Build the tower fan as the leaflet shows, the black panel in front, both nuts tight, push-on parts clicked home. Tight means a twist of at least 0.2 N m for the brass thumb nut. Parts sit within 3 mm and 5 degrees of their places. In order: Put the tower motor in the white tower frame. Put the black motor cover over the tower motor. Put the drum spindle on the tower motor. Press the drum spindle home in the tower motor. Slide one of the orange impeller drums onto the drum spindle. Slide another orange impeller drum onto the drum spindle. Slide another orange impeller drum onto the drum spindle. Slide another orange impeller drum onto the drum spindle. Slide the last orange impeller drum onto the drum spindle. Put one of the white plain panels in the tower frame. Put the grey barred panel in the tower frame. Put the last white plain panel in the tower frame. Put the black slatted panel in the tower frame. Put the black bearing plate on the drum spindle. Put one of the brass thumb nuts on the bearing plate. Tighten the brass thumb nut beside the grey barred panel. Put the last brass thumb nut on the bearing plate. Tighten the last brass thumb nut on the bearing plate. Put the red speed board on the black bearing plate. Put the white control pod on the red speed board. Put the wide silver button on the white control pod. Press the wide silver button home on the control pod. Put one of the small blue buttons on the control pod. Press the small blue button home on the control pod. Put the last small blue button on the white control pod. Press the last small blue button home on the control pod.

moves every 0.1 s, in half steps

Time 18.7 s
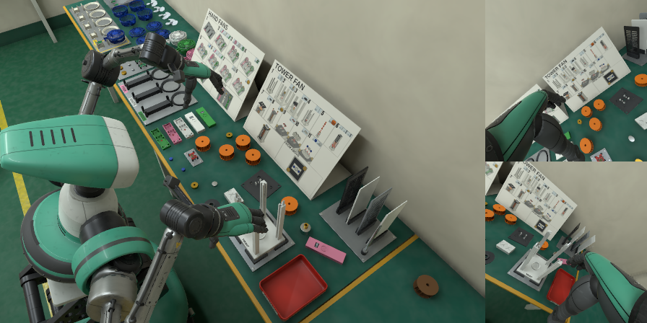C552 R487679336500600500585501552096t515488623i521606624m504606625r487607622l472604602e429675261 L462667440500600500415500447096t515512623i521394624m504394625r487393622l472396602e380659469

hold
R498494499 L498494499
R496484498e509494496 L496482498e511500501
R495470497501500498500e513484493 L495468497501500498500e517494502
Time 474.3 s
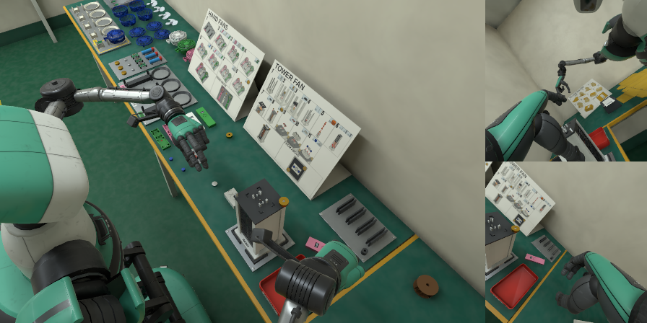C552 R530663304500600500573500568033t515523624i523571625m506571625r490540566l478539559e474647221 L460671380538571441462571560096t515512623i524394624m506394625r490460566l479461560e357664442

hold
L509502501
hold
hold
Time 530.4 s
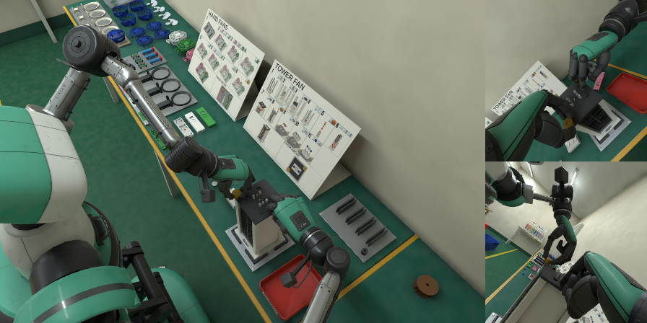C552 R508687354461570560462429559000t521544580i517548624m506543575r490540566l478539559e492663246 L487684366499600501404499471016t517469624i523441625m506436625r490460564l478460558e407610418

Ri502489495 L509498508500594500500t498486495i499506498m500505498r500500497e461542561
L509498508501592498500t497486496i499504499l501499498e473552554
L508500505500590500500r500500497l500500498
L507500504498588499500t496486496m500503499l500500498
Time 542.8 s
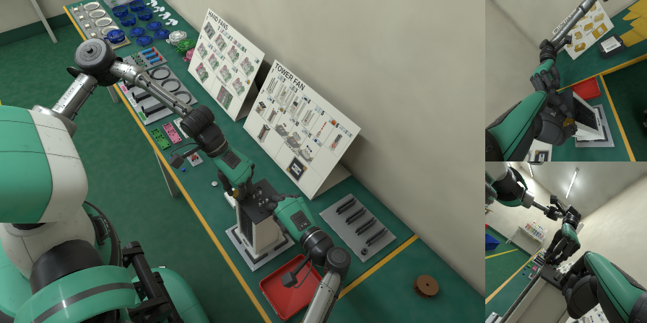C552 R508687354461570559462429559000t521544580i517548624m506543575r490540566l478539559e492663246 L486684366501600501418500557012t521467624i523441625m506438625r490457556l478458551e401627432

Ri500493497
Ri500493497 Lt487474488
Ri502488495 L505500503
Ri500491497
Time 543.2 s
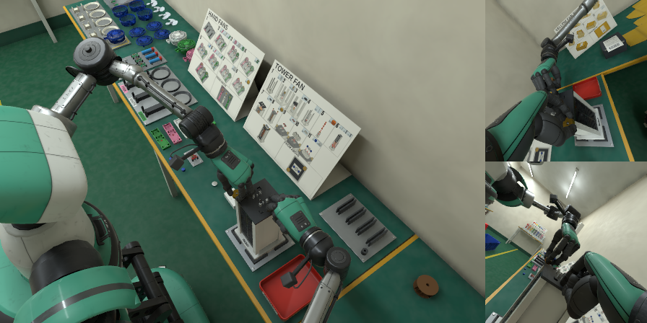C552 R508687354461570559462429559000t521544580i517548624m506543575r490540566l478539559e492663246 L486684366501600500417500556012t520467624i523441625m506438625r490457556l478458551e401626432

Ri503487494 L506500502500506500500
Ri502488494 L506500502500512500500
Ri503487494 L505500503499518502500i499510496
Ri501488495 L505500503499526502500
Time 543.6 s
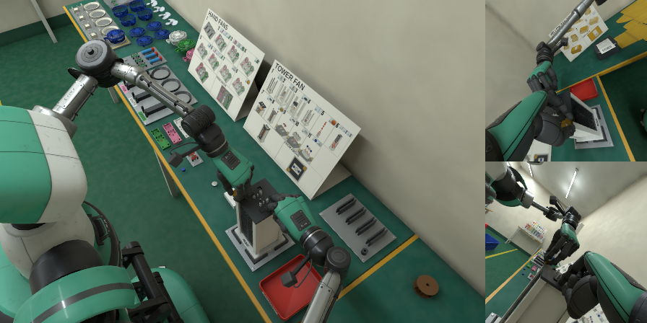C552 R508686355461570560462429559000t521544580i519546624m506543575r490540566l478539559e492663246 L486684365500600500423500564009t516465624i523446623m507436625r490457556l478458551e402628432

Ri499489495 L507502507500530500500t489475488i499505498m499513494
R500514500i504486494 L507502507500530500500t491476489i500498501m499515493
Ri503488494 L508502505500522500500
Ri503489495
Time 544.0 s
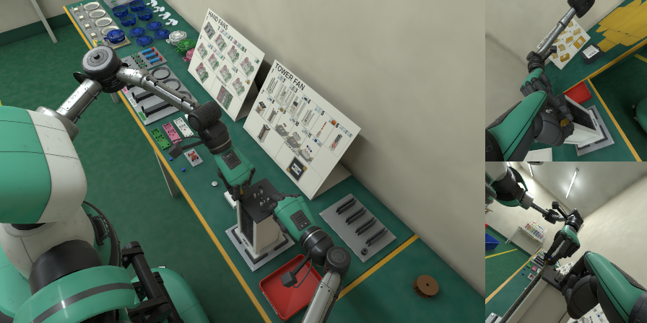C552 R508686355461570560462429559000t521543580i518545623m506543575r490540566l478539559e492663246 L485684365501600500436500577007t517463623i523447623m506436625r490457556l478458551e403633433

R501514498i503489494 Lt490479491i499505498
Ri502491496
Ri502490495 L504502500
R500512500
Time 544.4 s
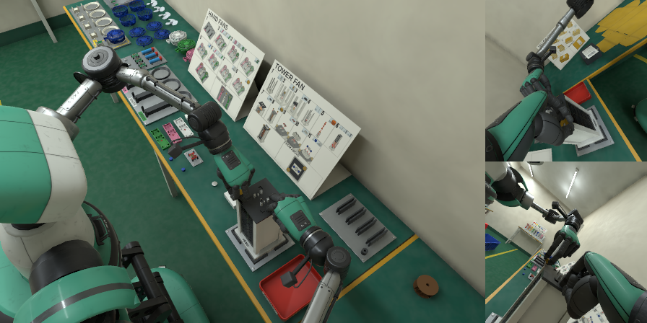C552 R508686354461570560461429559000t521544580i518545624m506543575r490540566l478539559e492663246 L485684365501600500436500577005t516463623i522451621m506436625r490457556l478458551e403633433

hold
R503512499 Lt490479490i500501500m500516493
hold
Ri502489495 L509500504t494489496i500500499m500509497
L511500505t501500500i500500499m499500500
L512500508t500501500i500499500m499499500
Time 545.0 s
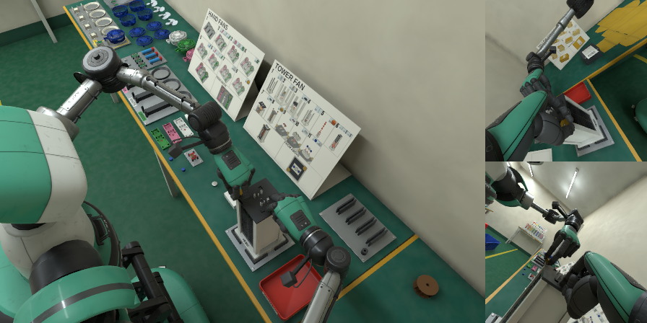C552 R508686355461570560461429559000t521544580i518545624m506543575r490540566l478539559e492663246 L485684365501600500436500577007t518465624i522450621m507435625r490457556l478458551e403634433

Ri502490495 Lt499501500i500498501m499498500
Lt498501500i500497501m500498500
Lt497502500i500496501m500498500
Ri503488495 Lt496511500i501485503m500493500r500502503l501502502
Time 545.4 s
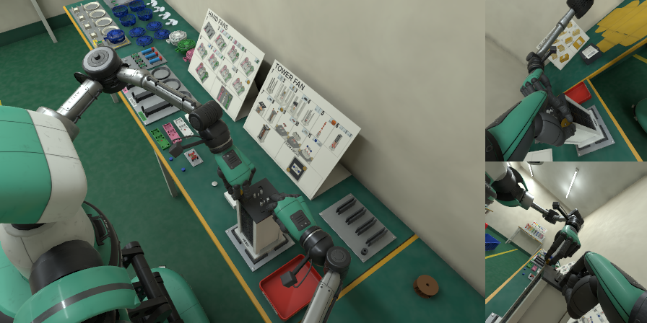C552 R508686355461570560461429559000t521544580i518545623m506543575r490540566l478539559e492663246 L485684365501600500437500577011t519466624i522449621m506432625r490457556l478458551e403634433

Lt495513500i501480503m500495500r500503504l501502503
Lt496511500i501479503m500498500r500502507l500502506
Ri503490495 Lt499503500i500489501m500502500
Lt501499501i500499501r500501503l500500503
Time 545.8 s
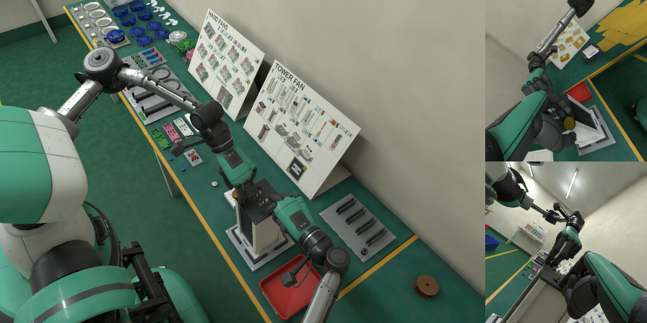C552 R508686354461570559461429559000t521543580i518544623m506543575r490540566l478539559e492663246 L486684366501600500436500577037t514479624i523426625m506429625r490460563l478461557e403634433

Ri501493496 L503500499t501498500i500504500r500500502l501500502
Ri500495497 Lr500500502
Ri501493497 L503500499r500500502l501500502
Ri501493497 Ll500500501
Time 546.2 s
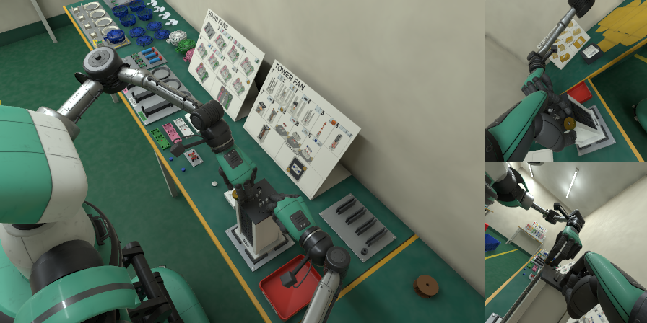C552 R508686354461570559461429559000t521544580i518545623m506543575r490540566l478539559e492663246 L486684366501600500436500577032t515477624i523430625m506430625r490460565l479461559e404634433

hold
hold
Ri501492496
Ri502491496
R504512500
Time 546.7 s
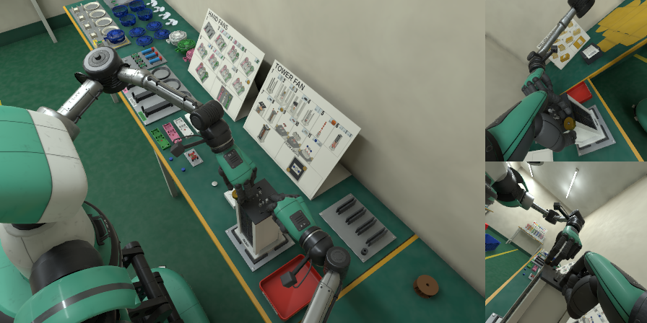C552 R508686354461570559462429559000t521544580i519545624m506543575r490540566l478539559e492663246 L486684366501600500436500577032t515477624i523430625m506430625r490460566l479461560e404634433

Ri502490496
Ri499490495 L502502501t500496500i500504500m500505500
Ri499491496 L502504501
Ri501492496 L503504502t500496500i500504500m500505500
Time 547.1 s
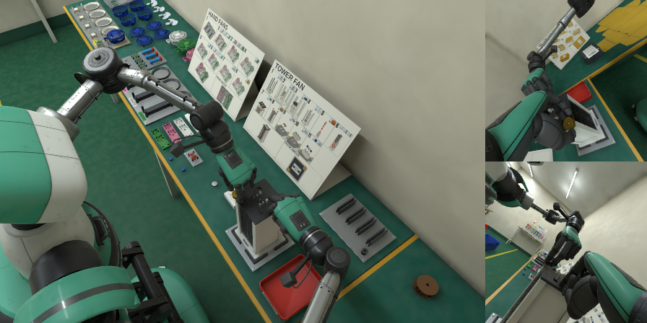C552 R508686354461570559461429559000t521543580i518544623m506543575r490540566l478539559e492663246 L486684366501600500436500577025t515474624i523433625m506434625r490460566l479461560e404634433

Ri500494497 Lt500496500i500504500m500505500
Ri499493496 L503502502i500504500m500505500
Ri497494496 Lt500496500i500504500m500506500
Ri501492496 Lt500501500i500504500m500500499
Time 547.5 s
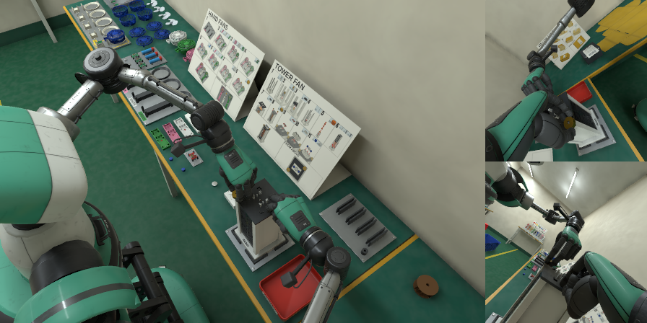C552 R508687354461570559462429559000t521544580i517546623m506543575r490540566l478539559e492663246 L486684366501600500436500577019t515472624i523437625m506438627r490460566l479461560e404634433

Ri500493497 Li500505500
Lt501493498i500502499m500506498
Ri501491496 Lt501483495i499507497m500511496r500499498l500500498
Lt502479494i498509497m500512496r500500497l501500497
Ri502490496 Li498509497r500500497
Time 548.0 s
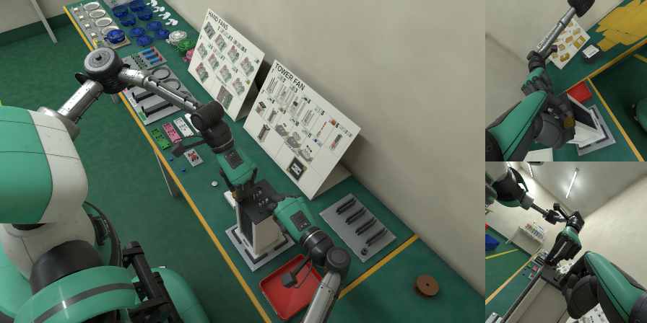C552 R508687354461570559462429559000t521544580i517546624m506543575r490540566l478539559e492663246 L486685366501600500436500577016t515470624i524439625m506438626r490460563l479461557e404634433

R502512501i502490496 Lm499512495r500500497l501499497
Ri502489495 L502500501500502500500r500500497
Ri502488494 L502500501500508500500r500500497l500500498
L502500501499516502500r500500497l500500498
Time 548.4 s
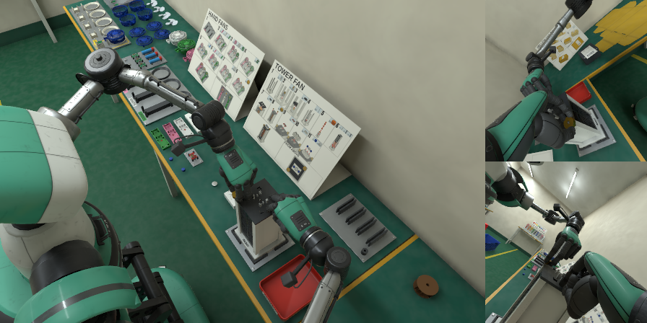C552 R508686354461570559462429559000t521544580i518545623m506543575r490540566l478539559e492663246 L486684366501600500440500580016t516470624i523439625m506439626r490460560l479460554e404635433

Ri501490495 L502500501499524502500
R503512499 L502500501500530500500t500482494r500499498l500499498
Ri502490495 L502500501500532500500r500499498l500499498
L500500500502532501500t498482494
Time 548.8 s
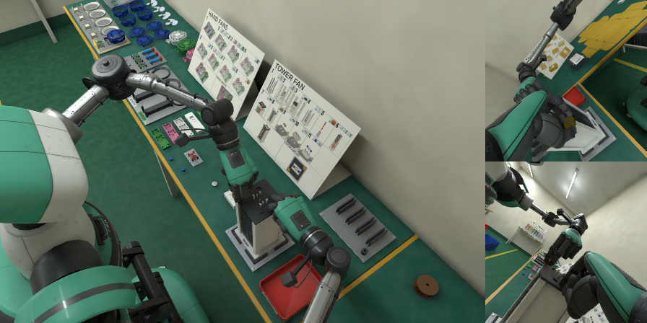C552 R508686354461570559462429559000t521544580i518545623m506543575r490540566l478539559e492663246 L486684366501600500458501591016t519470624i523438625m505440625r490459557l478459552e407639432

L500502500502530501500t497479492i499511496m500512494r500499499l500499499e519510489
L501500498500530500500t496476491i499513495m500513494
L500500500500532500500t495474490i498514495m500513494r499499499
L500500500499528502500i498514495r499499499
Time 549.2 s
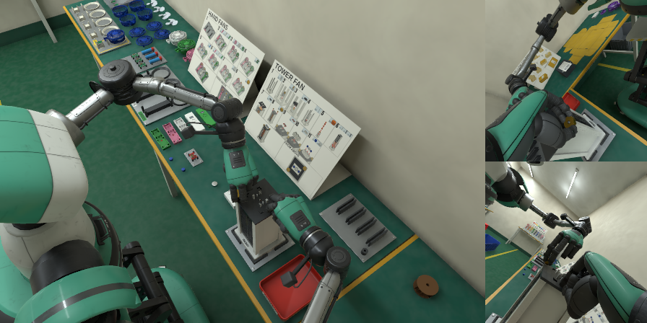C552 R508686355461570559462429559000t521544580i518545623m506543575r490540566l478539559e492663246 L487684366501600500479500598015t520469624i523438625m505441625r490458556l478458551e411642430

L500500500499518502500t493474490
L498500499502514501500r500499500
L498500499502512501500
L498500499500510500500e506496494
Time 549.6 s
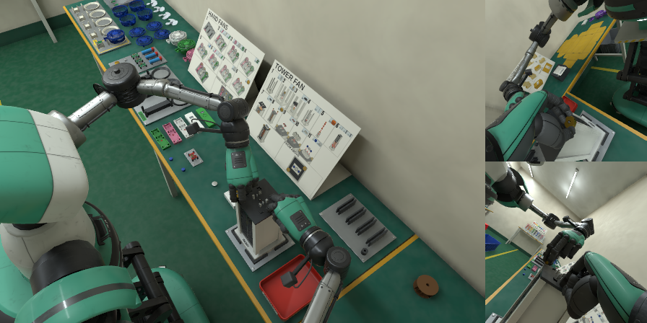C552 R508686354461570559462429559000t521544580i518545623m506543575r490540566l478539559e492663246 L487685366501600500489500599014t516469624i524437625m505442625r490457556l478458551e413643428

L498500499500510500500e506496494
L498500499502510501500e506498494
hold
hold
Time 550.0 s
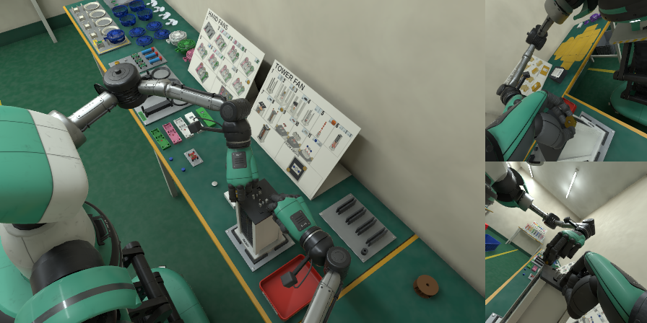C552 R508686354461570559462429559000t521544580i518545623m506543575r490540566l478539559e492663246 L487685366501600500493500600014t516469624i524437625m505442625r490457556l478458551e414642427

Ri502490496
hold
R503510499i502489495 Lt498487496i499508498m501505498
L497498501t500499500i500500501m500500501
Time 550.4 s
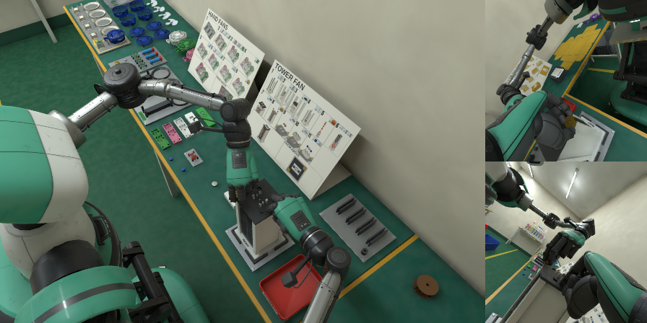C552 R508686354461570559462429559000t521544580i518545624m506543575r490540566l478539559e492663246 L487684366501600500493500600015t516469624i525437626m505442625r490457556l478458551e414642427

Ri502490495 Lt500501500i500499500m500499500
Ri502489495 L498498499t500502500i500499499m500499499
Ri503488495 L498498499t500502500i500498499m500498499
Lt500502500i500497500m500498500
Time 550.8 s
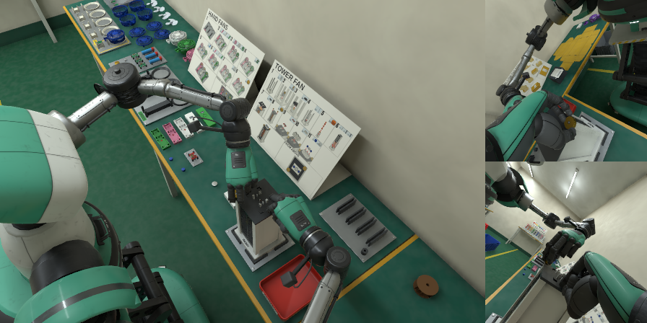C552 R508686354461570559462429559000t521544580i518544623m506543575r490540566l478539559e492663246 L487684366501600500494500600021t516472624i525434625m505439625r490457556l478458551e414642427

Ri502490495 Lt499506500i499494500m500490500r500501502l501502502
Ri503490495 Lt499505500i499496500m501489500r500502506l501503503
Lt499503500r500501505l500502505
Ri502491496 Lm501498500
